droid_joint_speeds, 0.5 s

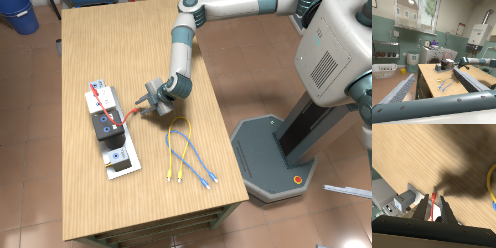R joints 78 18 -90 92 -138 96 49, 740 -105 873, 53 -31 -79, -27 82 -50, 34. L joints -12 41 77 136 -71 85 7, 361 472 1148, 85 -48 -21, -40 -86 32, 128. Torso joints 675. Base. Camera 734 497 1802, -14 -46 -88, -97 23 4

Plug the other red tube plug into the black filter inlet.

[-0.04, -0.02, -0.02, -0.15, -0.04, -0.12, -0.06, 0.73, 0.00, 0.00, 0.00, 0.00, 0.00, 0.00, 0.00, 0.00, 0.000, 0.000, 0.000, 0.000]
